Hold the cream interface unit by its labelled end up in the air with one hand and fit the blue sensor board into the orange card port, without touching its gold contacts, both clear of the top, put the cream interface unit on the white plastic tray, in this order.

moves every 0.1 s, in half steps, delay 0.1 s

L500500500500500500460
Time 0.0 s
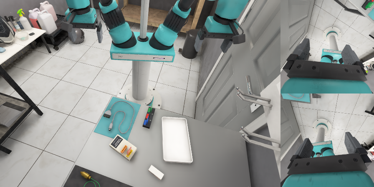C552 R449594385500600500400500502094 L570589373500600499400500502094

L494504493500502500460
L484510486500502500460
L463522470500504500460
L445536455500508500460
L431546442500510500460
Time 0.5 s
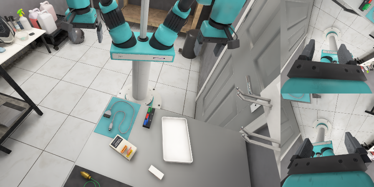C552 R449594385500600500400500502094 L564592368500600499400500504063

L426546439500510500466
L421548436500510500500
L423548438500510500500
L423550436500510500500
L425550437498510501500
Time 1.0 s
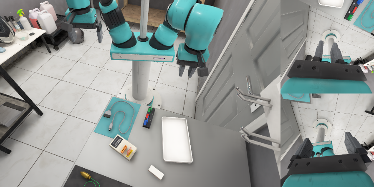C552 R449594385500600500400500502094 L544605351500600500401500514024

L425550437498510501500
L423550438500510500500
L423558438500510500500
L428566440500510500500
L438574446498510501500
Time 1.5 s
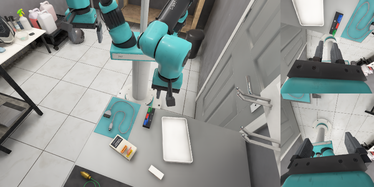C552 R449594385500600500400500502094 L524620334500600500403500523024

L445578455499508502500
L460568467
L481548484500502500500
L495526495
L498512499
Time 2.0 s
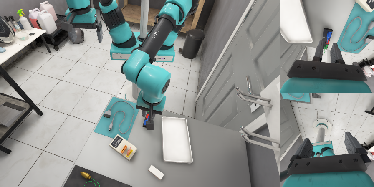C552 R449594385500600500400500502094 L513637326500600500404500528024

L500504500
hold
hold
hold
L499506498500502500500
L499516498500504500500
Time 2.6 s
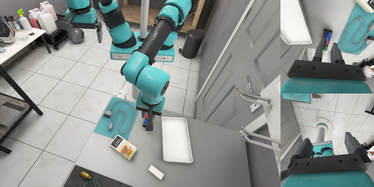C552 R449594385500600500400500502094 L513638325500600500404500528024

L499530498500504500500
L500536500
L500530500498502501500
L502520499
L502510499500500500500
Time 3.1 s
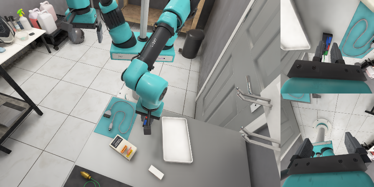C552 R449594385500600500400500502094 L513645325500600499405500531024

L500504500
hold
L500500500500500500476
hold
hold
hold
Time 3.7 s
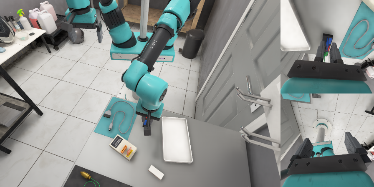C552 R449594385500600500400500502094 L513646325500600500405500531014

hold
hold
hold
hold
R505506486498496499480 L500490500
R513514470493490496500 L500476500
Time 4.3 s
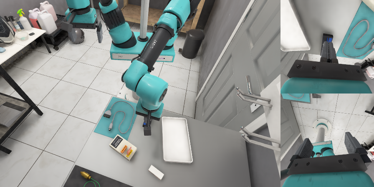C552 R449594385500600500400500502094 L513646325500600500405500531000

R524526444488482493500 L499452498
R533536423483476492500 L499430498
R536542410481472491500 L500422500501502502500
R539542405480470489500 L499422502503508503500
R540544402480470487500 L504424507506516507500
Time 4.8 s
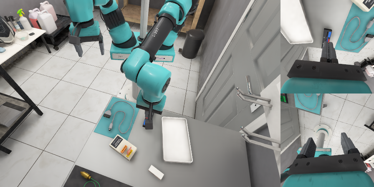C552 R456601369507599490401505484074 L513632325499600500405499531000

R541544406478470487500 L510426514507524511500
R541544404478470487500 L518420522509528512500
R541542406478470487500 L522414529510532514500
R541540406479470489500 L522416529510534516500
R541540406479470489500 L520422528510532516500
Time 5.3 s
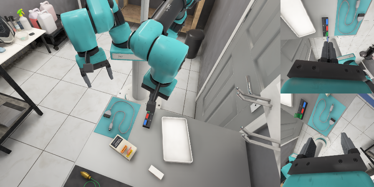C552 R467613343523594476411511456074 L516610330491599508415488552000

R541544404480470487500 L514446521512532513500
R541546404478470487500 L508466514512532513500
R541552404478470487500 L502488506509528512500
R539556411480470489500 L501498502506518509500
R536566416480472489500 L500502500503510503500
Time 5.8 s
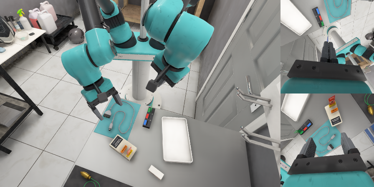C552 R478625318541585468428508431074 L519597335482596520436473572000

R536572424482476488500
R525568446487484491500
R514554467493490496500
R506534484495494497500
R503518495498498499500
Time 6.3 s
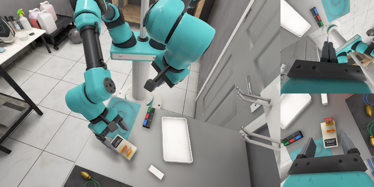C552 R485642301553578467443504418074 L519598335482596522440471574000

R500506500
hold
hold
hold
R500510500500502500500
R502520499
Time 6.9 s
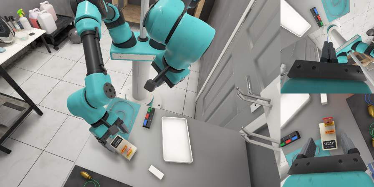C552 R485645301554577466444503417074 L519598335482596522439471574000

R504536499500504500500
R503544497
R501542498
R500528500
R500512500
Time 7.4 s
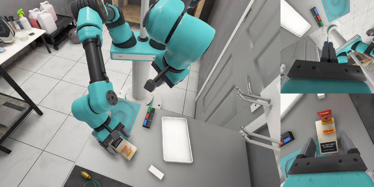C552 R486654300553577465442503419074 L519598335482596522439471574000

hold
hold
R501500502500500500460
R501500502500500500460
R500500500500500500460
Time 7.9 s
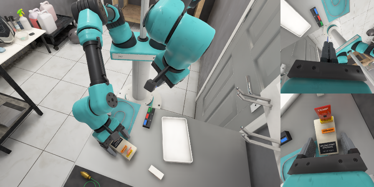C552 R486655300553577465442503419068 L519598335482596522439471574000

R500500500500500500460
R500502500500500500460
R500502500500500500490
R500502500500500500490
R500502500500500500490
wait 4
R500492500
R500482500
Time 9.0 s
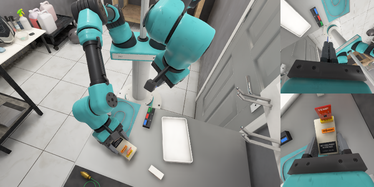C552 R486655300554577465442503419053 L519598335482596522439471574000

R500460500
R501446504
R507440517501504502500
R511446532503506505500
R518454551506508509500
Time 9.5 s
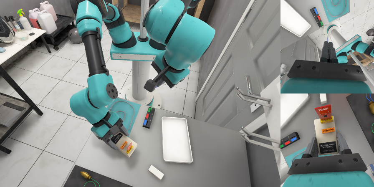C552 R486645302553577464441503419053 L519598335482596522439471574000

R521466565507510511500
R523472571507512511500 L498500501
R523474572509514510500 L491502498
R526474574509512510500 L471506493501500502500
R526474574507512513500 L452510490
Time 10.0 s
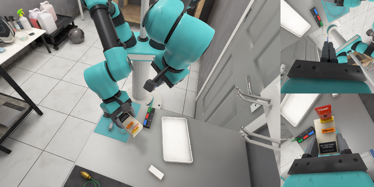C552 R492635319542584465433503426053 L519598335482596522439471574000

R524474574507512513500 L444514490
R524474574509512510500 L450516491
R522476569509512510500 L468520496
R520480559507512511500 L485526504
R513486540 L494532508
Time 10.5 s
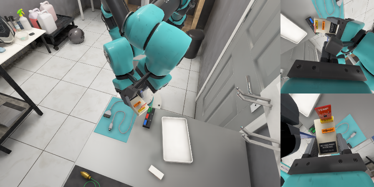C552 R499628340527591468424500435053 L507602333481596523440470574000

R506492521502504501500 L494534508502500499500
R502498508 L495528505
L497518505
hold
hold
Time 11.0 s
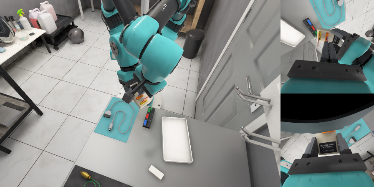C552 R500627344525592468422500437053 L505609334481595523440470574000

hold
L500504500498500501500
L501508502496500499500
L501508502
L499508502
hold
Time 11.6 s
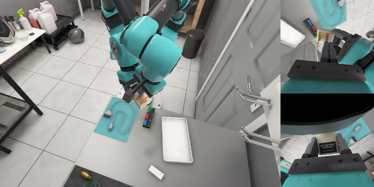C552 R500627344525592468422500437053 L505610335482596522439472574000

hold
hold
L502502499
L502502499500502500500
L500504500
L499508502
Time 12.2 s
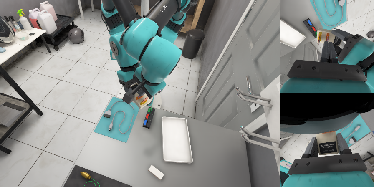C552 R500627344525592468422500437053 L505611335482596522440472575000

L497512503
L497514503
L497518503
R502494499 L497518505
L497518505
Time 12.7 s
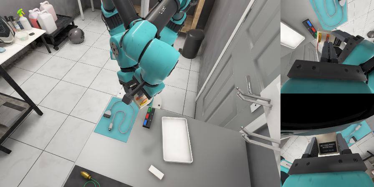C552 R500628344524592469422500437053 L505614335482596521440472575000

hold
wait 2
L498504501
L499498498
L501494498
L501492498
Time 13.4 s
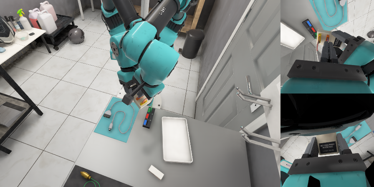C552 R500627344525592469422500437053 L505614335482596522440472575000

L501494498
hold
hold
L500496500500500500514
hold
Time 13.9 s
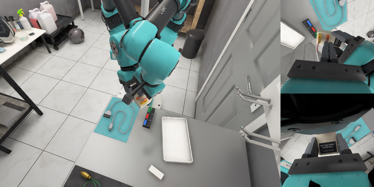C552 R501626344525591468422500437053 L505613335482596522440471575000

hold
hold
L501498498
L503490497
L507474494
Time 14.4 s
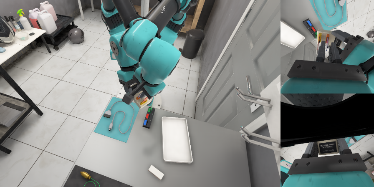C552 R500627344525592468422500437053 L505612335482596522440471575014

L511458493
L526454495
L549456504
R507498494498502501500 L573458512
R519498487496506499500 L588462518
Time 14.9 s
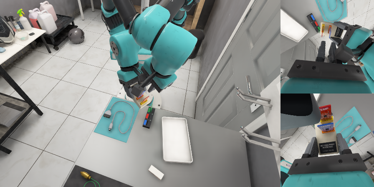C552 R501627344525591468422499437053 L513601335482596522440472575014

R542500472493514498500 L597464524500500500516
R565498456488524495500 L595466524
R585498444484530494500 L599466523
R590498441481532492500 L597466524
R590506441481532491500 L595466524
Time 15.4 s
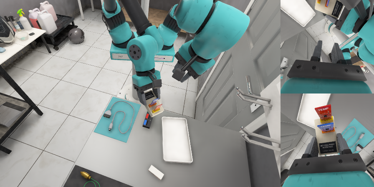C552 R516626333520587455412497453053 L539592341481596522440472575030

R590520441483530490500 L593466523
R586538442483530492500 L586470519
R579558446484528494500 L573474516
R561568457486522493500 L551482513
R542572472490514494500 L531490508
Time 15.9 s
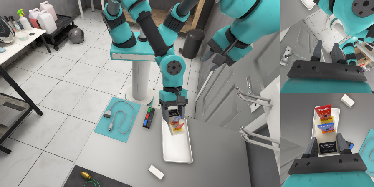C552 R538636319511579439402498480053 L562584346481596522440472575030

R523560484495508497500 L513496503
R509540494
R499520498
hold
hold
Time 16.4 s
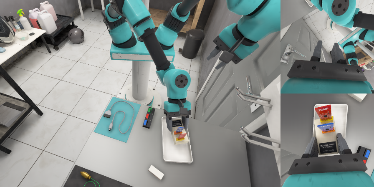C552 R543648316509577436401499485053 L565583347482596522440472575030

hold
R502506499498502501500
R502512499
R500522500498500499500
R499528498
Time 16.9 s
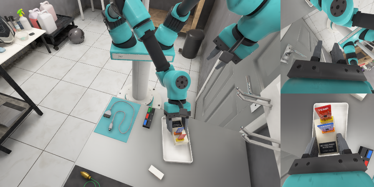C552 R543649316508576436401499486053 L564583347482596522440472575030

R502528499
R502518499
hold
hold
R500500500498500501500
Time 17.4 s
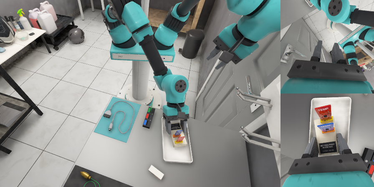C552 R543654315509576435401499485053 L564583347482596522440472575030

hold
hold
R500502500500500500513
hold
hold
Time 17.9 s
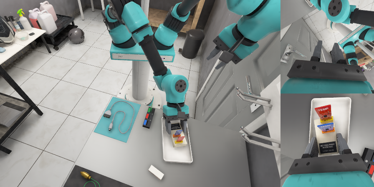C552 R543655315509575435401499485058 L564583347482596522440472575030

hold
R500498500
R500488500
R500476500
R499454502
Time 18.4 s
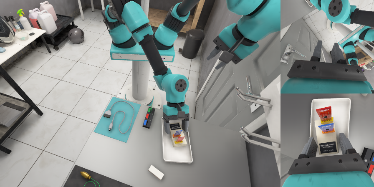C552 R543653315509575435401499485066 L564583347482596522440472575030

R499440504 L500500500500500500540
R499430513 L501500502500500500540
R497430519 L500500500500500500540
R495432526 L500500500500500500540
R497436530500500500528 L500500500500500500540
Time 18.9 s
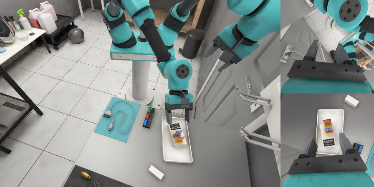C552 R542636318509575435401499485066 L564583347482596522440472575056

R498454523 L500500500500500500533
R497472513 L500500500
R498488507
hold
hold
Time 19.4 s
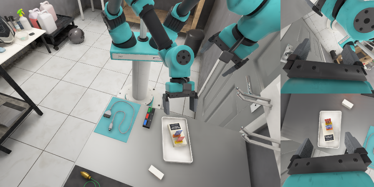C552 R542627323509575435401499485094 L565583347482596522440471575094

hold
hold
hold
hold
hold
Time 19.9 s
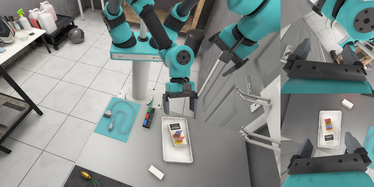C552 R542627323509575435401499485094 L564583347482596522440472575094

hold
hold
hold
hold
hold
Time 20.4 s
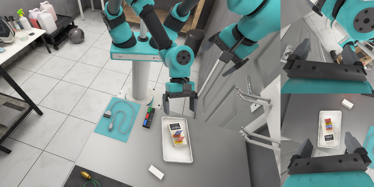C552 R542627323509575435401499485094 L564583347482596522440472575094

done
